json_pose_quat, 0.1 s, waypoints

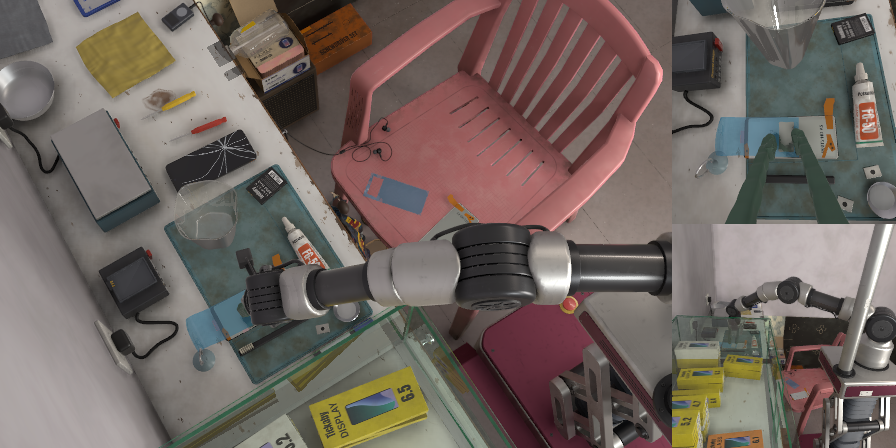R 481 620 952, 31 7 -95, 14 -99 -3, 23. Camera 45 680 2442, 31 -16 -94, -52 -85 -2
{"arm": {"position": [0.481, 0.620, 0.952], "rotation": [0.025, -0.985, -0.067, -0.158], "gripper": 0.023}}

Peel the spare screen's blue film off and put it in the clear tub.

{"arm": {"position": [0.484, 0.631, 0.968], "rotation": [0.065, -0.966, -0.174, -0.180], "gripper": 0.037}}
